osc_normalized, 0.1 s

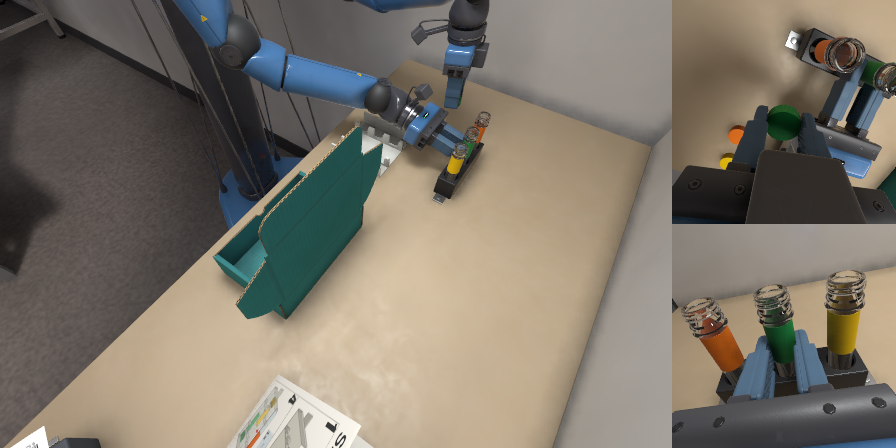R 635 20 77, 98 -1 -21, -1 -100 0, 24. L 561 101 131, 11 -3 -99, 19 -98 5, 34. Base. Camera 731 -566 617, -33 43 -84, 82 58 -3

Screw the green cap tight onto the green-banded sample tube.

[0.000, 0.000, 0.000, 0.000, 0.000, 0.000, 0.79, 0.026, -0.027, 0.057, -0.028, -0.002, 0.284, 0.49, 0.000, 0.000, 0.000]
